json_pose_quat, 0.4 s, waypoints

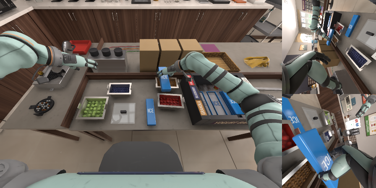R 562 -151 160, 41 1 -91, 0 100 1, 49, tips 13 9 105, 18 71 105, 4 72 105. L 471 255 310, 56 12 -82, -21 98 0, 66, tips 13 0 104, 20 -78 105, 5 -79 106. Base. Head 0 50. Camera 123 0 607, 56 0 -83, 0 -100 0
{"right": {"position": [0.562, -0.151, 0.160], "rotation": [0.209, 0.000, 0.978, 0.003], "gripper": 0.049, "thumb": [0.013, 0.009, 0.105], "index": [0.018, 0.071, 0.105], "middle": [0.004, 0.072, 0.105]}, "left": {"position": [0.471, 0.255, 0.310], "rotation": [0.299, -0.101, 0.948, 0.030], "gripper": 0.066, "thumb": [0.013, 0.000, 0.104], "index": [0.020, -0.078, 0.105], "middle": [0.005, -0.079, 0.106]}, "base": [0.000, 0.000, 0.000], "head": [0.000, 0.874]}

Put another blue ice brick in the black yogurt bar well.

{"right": {"position": [0.528, -0.244, 0.159], "rotation": [0.199, 0.007, 0.980, 0.002], "gripper": 0.034, "thumb": [0.013, 0.037, 0.099], "index": [0.018, 0.051, 0.102], "middle": [0.004, 0.061, 0.103]}, "left": {"thumb": [0.013, 0.000, 0.105], "middle": [0.005, -0.078, 0.106]}, "head": [-0.002, 0.873]}
